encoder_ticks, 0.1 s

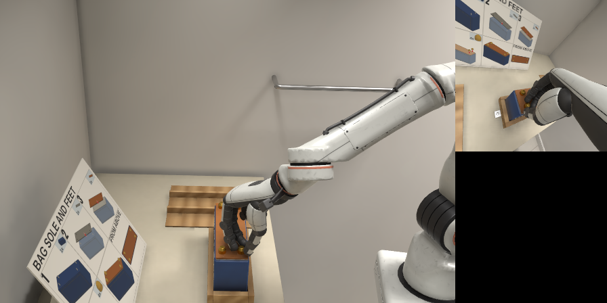R joints -24 -7 128 -59 55 72, 519 92 142, 1 0 -100, 83 -56 1, 8, tips 21 52 177, 33 85 178, 9 77 177, -14 57 94, -30 56 84. Torso joints 435. Base. Camera 431 1059 862, 12 -89 -45, -99 -16 4
1775,1963,3505,1373,2669,2862,8,21,52,177,33,85,178,9,77,177,-14,57,94,-30,56,84,435,0,0,2048

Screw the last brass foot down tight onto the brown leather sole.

1729,2059,3410,1323,2896,3028,6,21,52,176,33,85,178,9,73,178,-14,57,94,-30,56,84,435,0,0,2048
